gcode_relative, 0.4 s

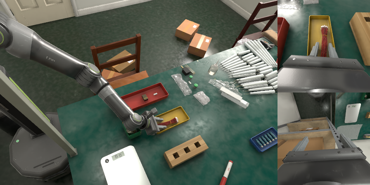R 596 92 580, 0 0 -100, 0 100 0, 110. L 427 739 21, 10 78 -62, 99 -13 -1, 32. Camera 705 447 857, -50 26 -83, 42 91 3

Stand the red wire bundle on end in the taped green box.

T2 G91 G1 X0.0 Y0.1 Z-0.1 A0.0 B0.0 C0.0 S0.0
